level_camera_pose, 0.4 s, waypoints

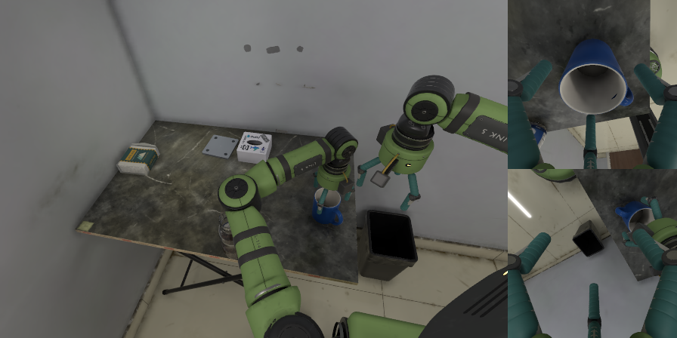R 272 496 389, 0 100 0, -98 0 21, 102. L 189 690 507, 0 100 0, 100 0 -5, 102. Camera 1514, -4 73 68, 100 5 0
R568624347500600500402500521102 L547672377500600500600500495102

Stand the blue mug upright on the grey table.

L547669377500600500600500495102
